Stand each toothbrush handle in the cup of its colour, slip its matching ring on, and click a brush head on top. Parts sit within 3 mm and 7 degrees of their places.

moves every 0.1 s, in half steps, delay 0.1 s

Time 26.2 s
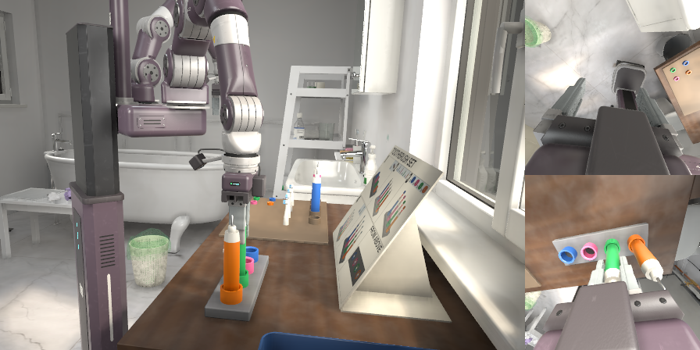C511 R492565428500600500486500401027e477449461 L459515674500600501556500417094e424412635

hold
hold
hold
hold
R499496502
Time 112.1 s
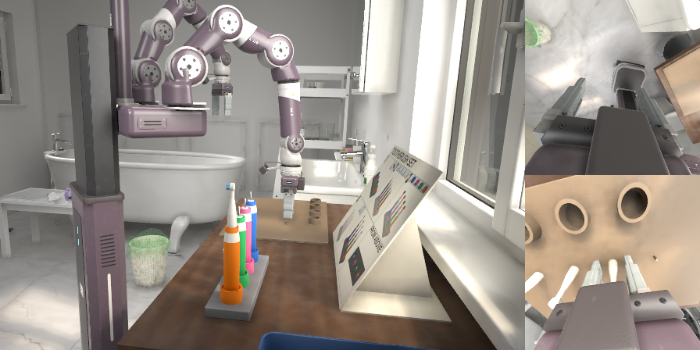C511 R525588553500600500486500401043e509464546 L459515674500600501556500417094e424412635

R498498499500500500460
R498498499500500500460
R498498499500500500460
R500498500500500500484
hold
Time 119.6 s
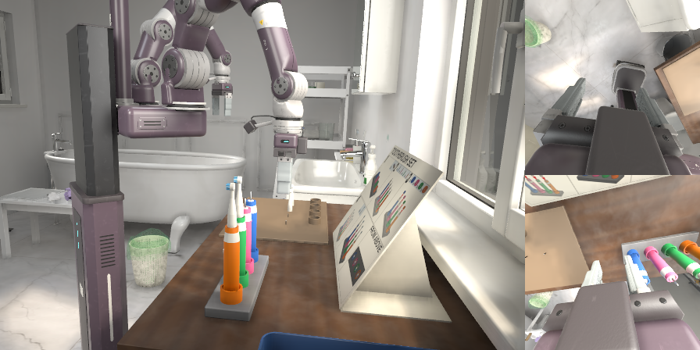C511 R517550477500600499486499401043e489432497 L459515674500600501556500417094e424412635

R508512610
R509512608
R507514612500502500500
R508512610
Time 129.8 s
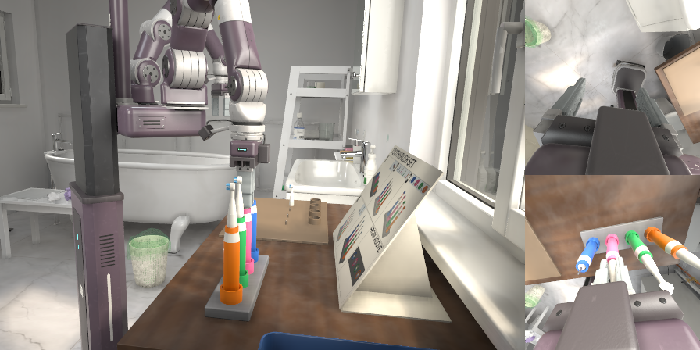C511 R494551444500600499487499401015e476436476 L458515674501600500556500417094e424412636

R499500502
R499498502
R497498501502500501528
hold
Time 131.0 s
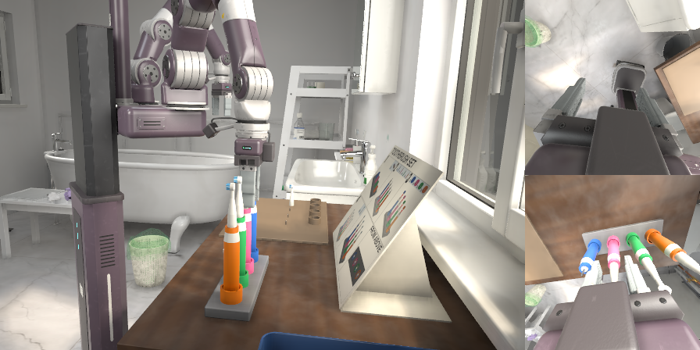C511 R501549444499600500487500401043e478435477 L459515674501600501556500417094e424412635

R561484549
R553488574
R543494596
R534500607
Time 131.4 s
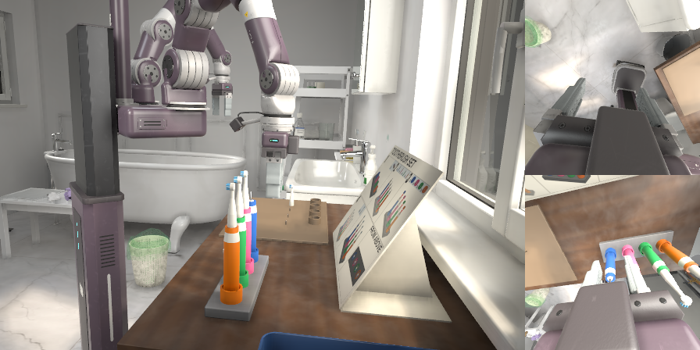C511 R512547461499600500487500401043e485432486 L459515674500600501556500417094e424412635

R525504611
R520506611
R515508613501500498500
R513510612
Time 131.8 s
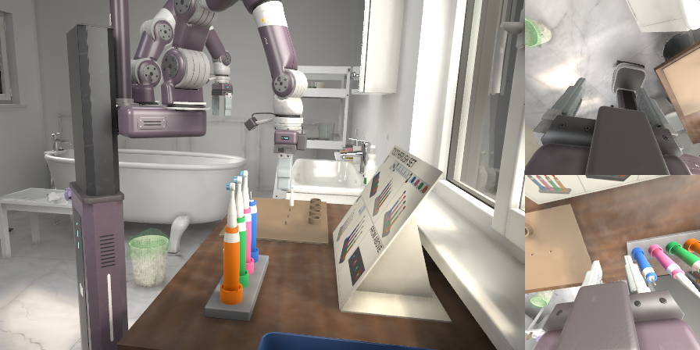C511 R517549482500600499487499401043e490430499 L459515674500600501556500417094e424412635

R511512612
R510514613
R510514611502502501500e515510567 Le499500502
R509516613
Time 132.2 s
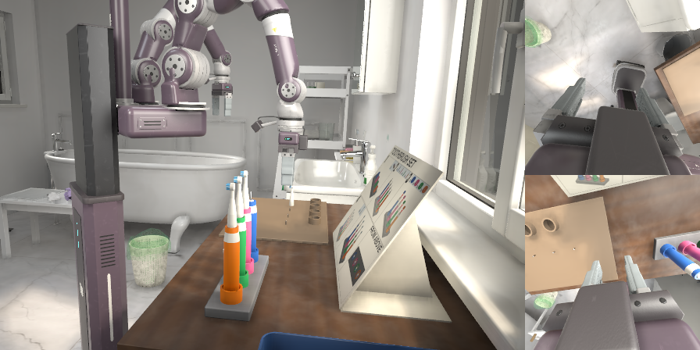C511 R520552506499600499486499401043e494431513 L459515674500600501556500417094e424412635

R509516613
R507516612
R507516612
R510516611
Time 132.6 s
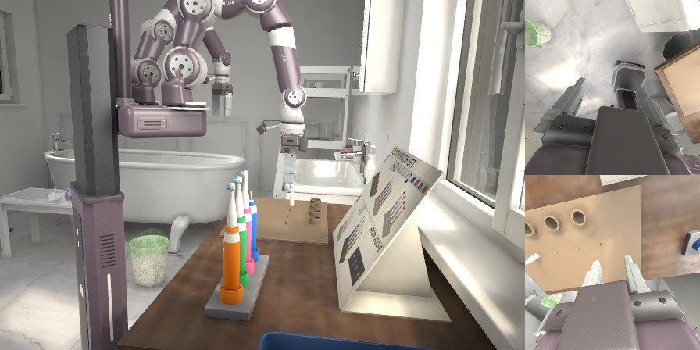C511 R523555530499600499486499401043e498434529 L459515674500600501556500417094e424412635

R511518612
R511518612501500498500
R510518609
R510518609
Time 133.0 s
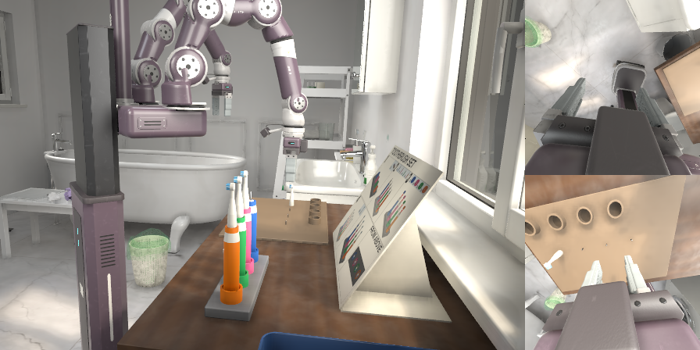C511 R526560554500600498486498401043e500439545 L459515674500600501556500417094e424412635

R510518609
R512520610
R513520608
R510520596
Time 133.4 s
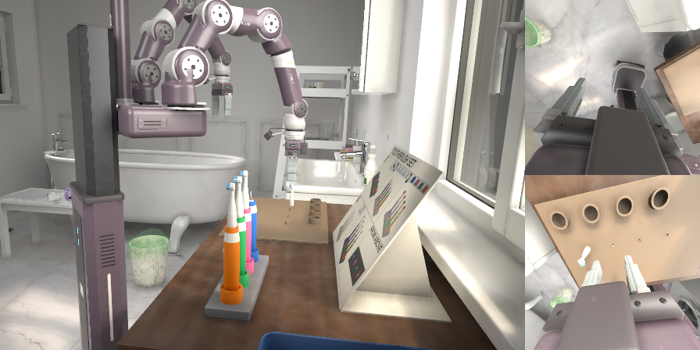C511 R529564578500600499486499401043e500446559 L459515674500600501556500417094e424412635

R509522579
R505522551
R502522523
R501514507
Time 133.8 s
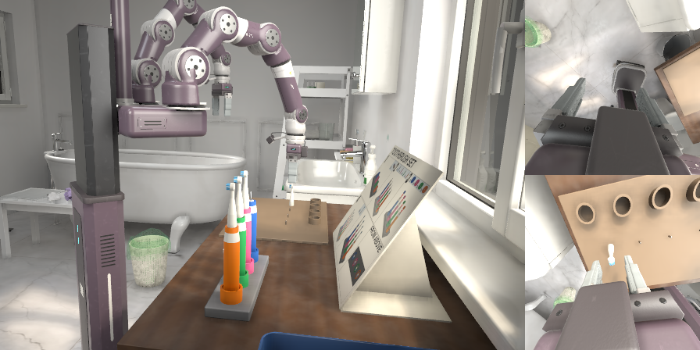C511 R530569590500600499486499401043e501454566 L459515674501600500555500417094e424412635

hold
hold
hold
hold
hold
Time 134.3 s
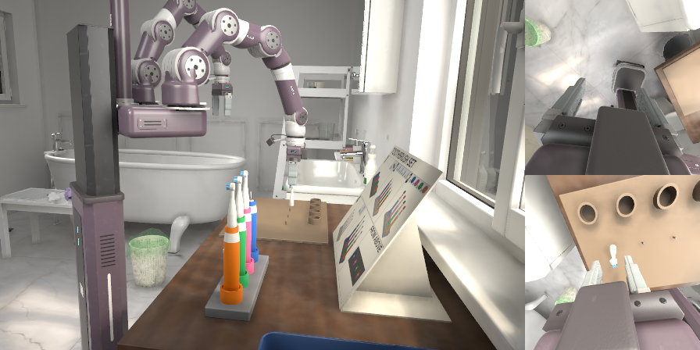C511 R531569590500600500486500401043e501454566 L459515674501600500556500417094e424412635

R500498496
hold
hold
hold
R499518497
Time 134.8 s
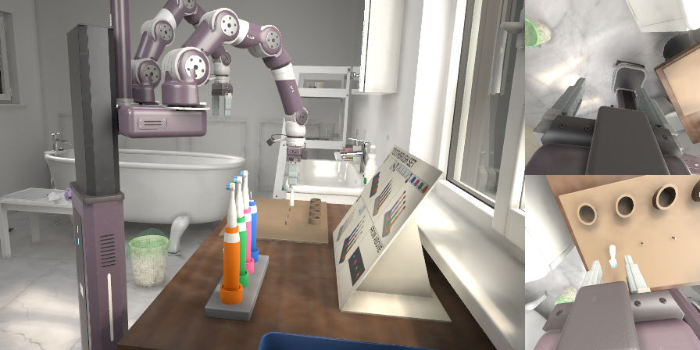C511 R531569590500600500486500401043e501454566 L459515674501600500556500417094e424412635

R499540497
R497556496
R499562497
R499556497
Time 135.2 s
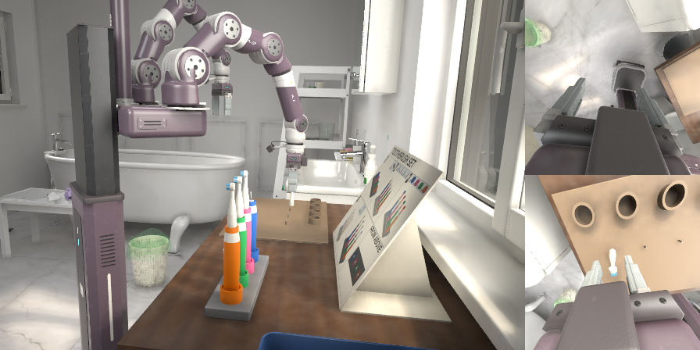C511 R531579590499600499486499401043e503464568 L459515674501600501556500417094e424412635

R498542499
R496528498
R496518498
R499508497
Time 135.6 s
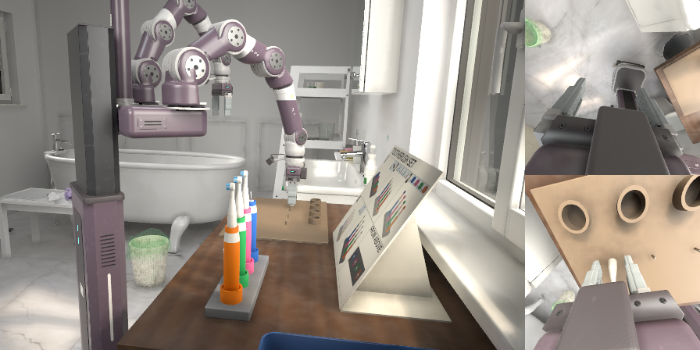C511 R531588590500600500486499401043e504470569 L459515674501600500556500417094e424412635

hold
hold
R498498499500500500460
R498498499500500500460
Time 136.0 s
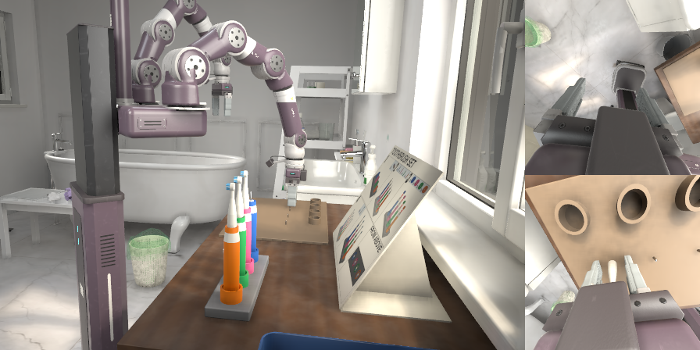C511 R531588590500600500486500401043e504470569 L459515674501600500556500417094e424412635

R498498499500500500469
hold
hold
hold
R501476498
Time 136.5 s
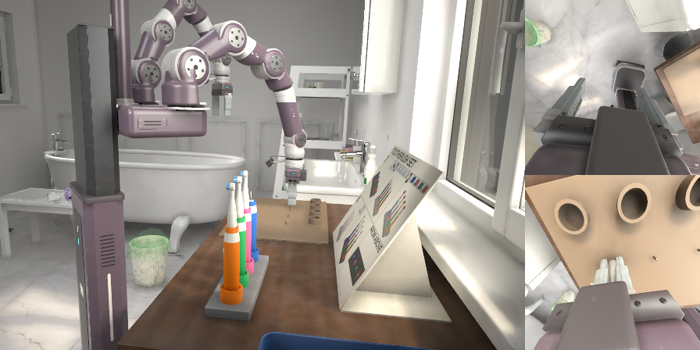C511 R531588590500600499486499401015e504470569 L459515674501600500556500417094e424412635

R500454496
R495446482
R490446464
R485448438
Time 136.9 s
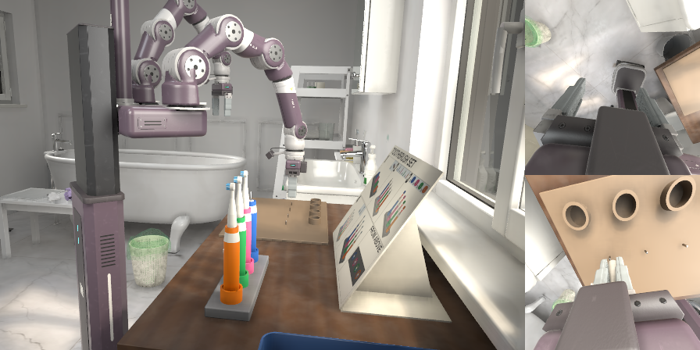C511 R530577585500600500486500401015e503460566 L459515674500600500556500417094e424412635

R480450415
R477458403
R475462398
R474466397499502502500
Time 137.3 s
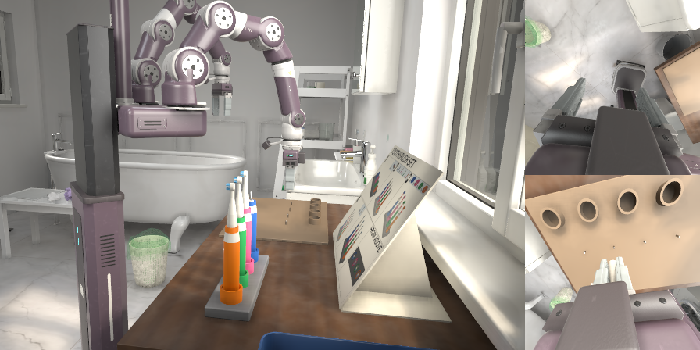C511 R526569567500600500486500401015e502447554 L459515674500600500556500417094e424412635

R472470396
R472472396
R472472396
R472472396
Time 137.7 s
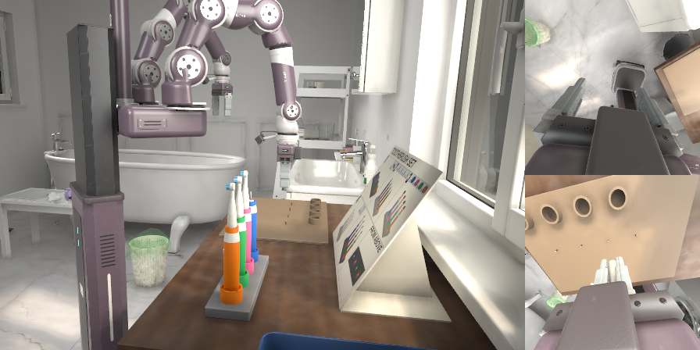C511 R519562542500600501485501401015e500439539 L459515674500600500556500417094e424412635

R473472399
R472472396
R472472396
R471472398
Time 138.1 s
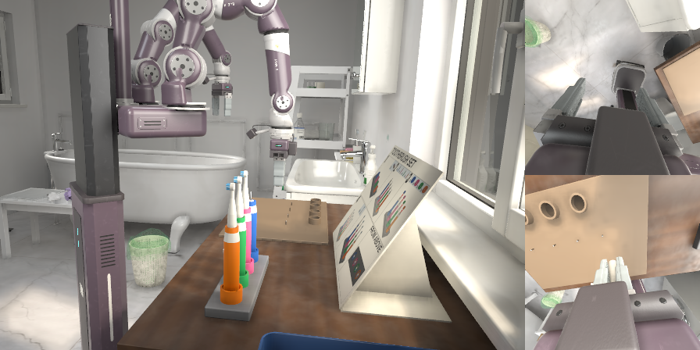C511 R514557523500600501485501401015e496432523 L459515674500600500556500417094e424412635

R473472399500500500500e465478433
R472470396e460478435
R472470396e459480441
R473472399
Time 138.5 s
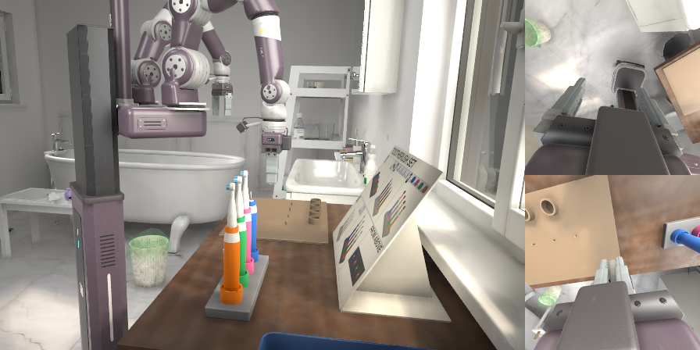C511 R508550501501600501485501401015e487427509 L459515674501600500556500417094e424412635

R474472397
R474474397
R473474394497502501500
R473476394
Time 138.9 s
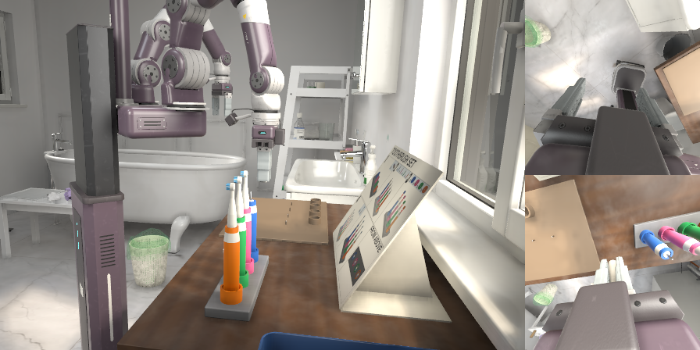C511 R502544476501600501484501401015e479425498 L459515674500600500556500417094e424412635

R475478398
R479484413
R481492427
R488504455
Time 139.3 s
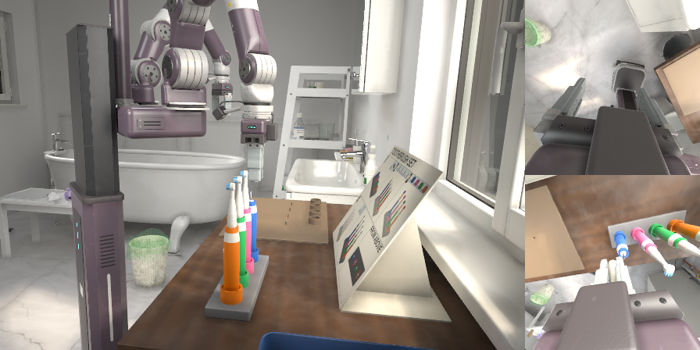C511 R498542461500600500484500401015e475425489 L459515674501600501556500417094e424412635

R494514480
R496512494
R498504499
hold
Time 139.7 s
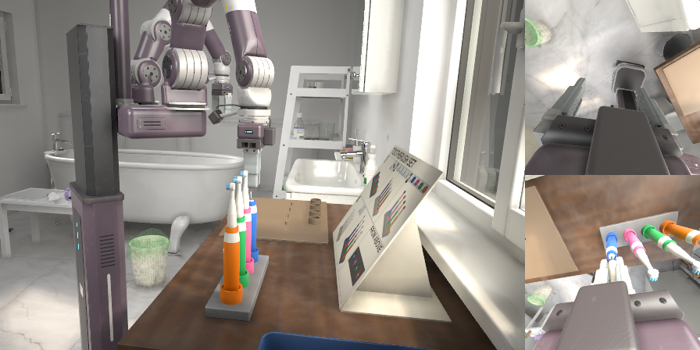C511 R497544458500600500484500401015e476427487 L459515674500600501556500417094e424412635

hold
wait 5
R496508503
R496516505500502500500
R496518503
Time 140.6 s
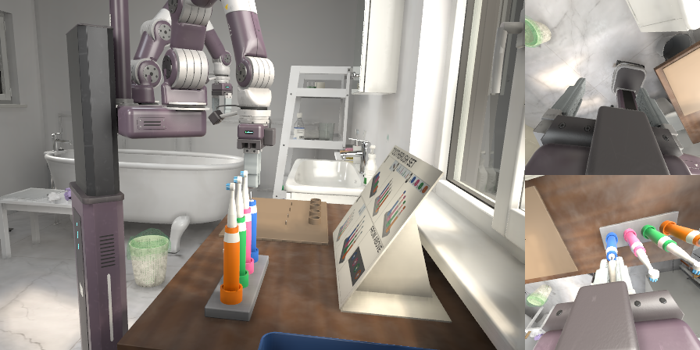C511 R497545458500600500484500401015e476429486 L459515674500600501556500417094e424412635

R497516501
R497516501
R499518502
R499522502
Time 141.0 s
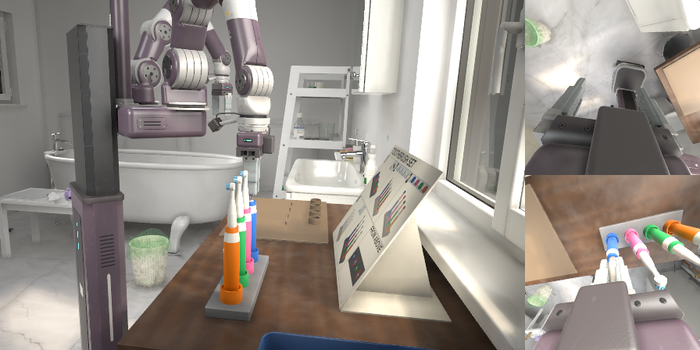C511 R497548458500600500483500401015e477431485 L459515674501600501556500417094e424412635

R497526501
R497528501
R497534501
hold
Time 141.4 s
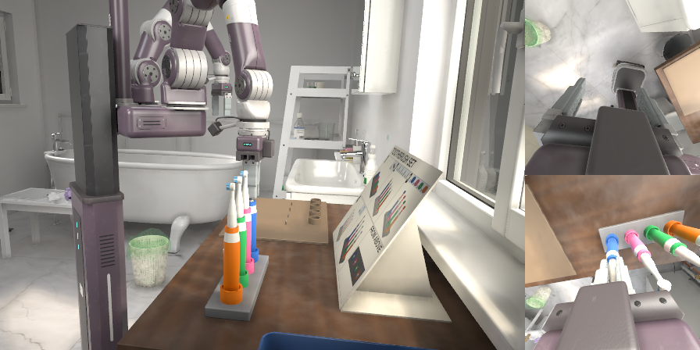C511 R497551458500600499483499401015e478433484 L458515674501600500556500417094e424412636

hold
R499512502
R499502502
R500500500
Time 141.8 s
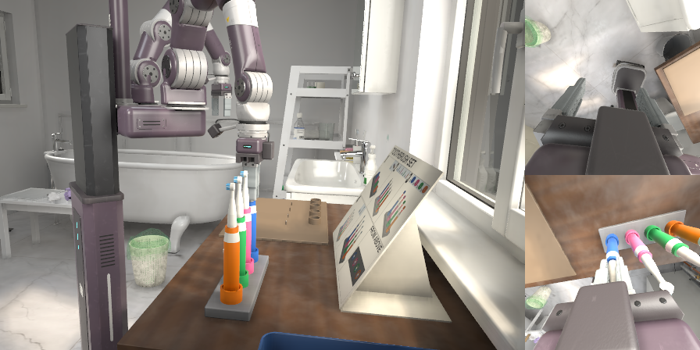C511 R497551458500600499483499401015e478432484 L459515674501600501556500417094e424412635

R500498500502500501528
hold
hold
hold
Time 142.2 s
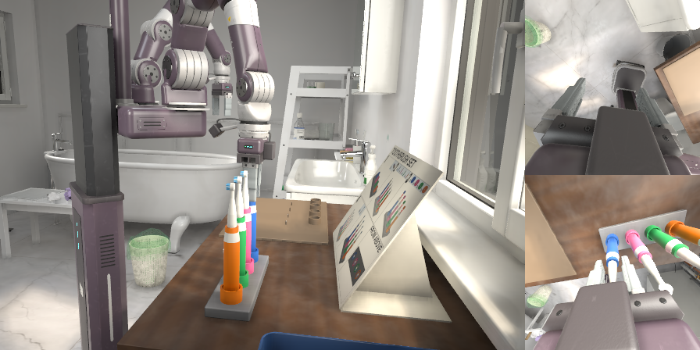C511 R497551458499600500483500401043e478432484 L459515674500600501556500417094e424412635

R497496501
R497480501
R498456499
R498432499
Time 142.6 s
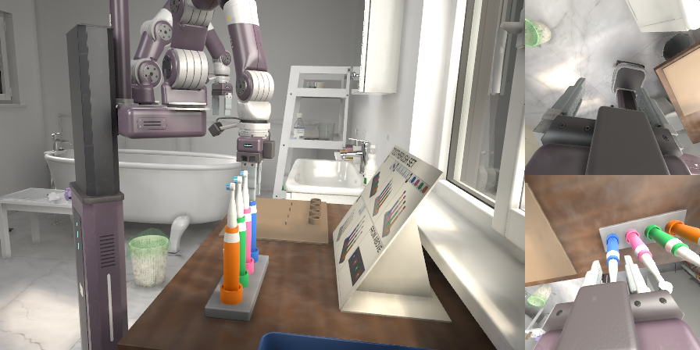C511 R497547458499600500483500401043e477429486 L459515674500600501556500417094e424412635

R497416501
R496414503
R490422502
R475436501
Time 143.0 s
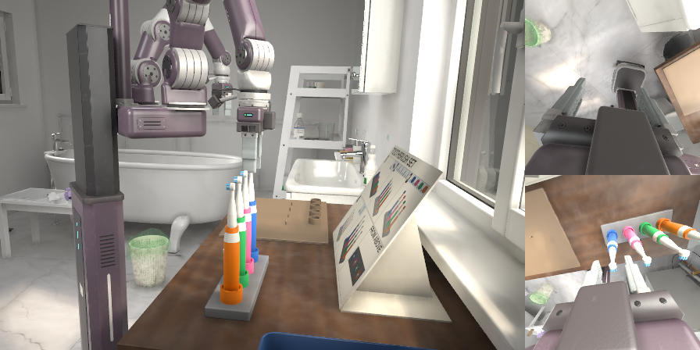C511 R496531459500600500483500401043e470419494 L459515674500600501556500417094e424412635

R458450504
R443464508
R434472509
R443482508500500500500
